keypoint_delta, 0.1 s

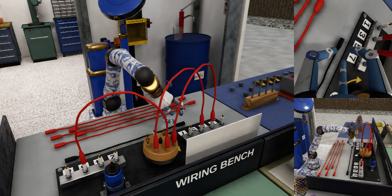R 103 521 851, 51 84 17, 42 -7 -90, 38, tips 0 -26 146, 23 14 147, -23 14 146. Base. Camera 592, -2 45 89, 100 4 0

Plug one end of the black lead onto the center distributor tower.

R505513502504498498499499506t500501500i500500500m500500500 B500500500
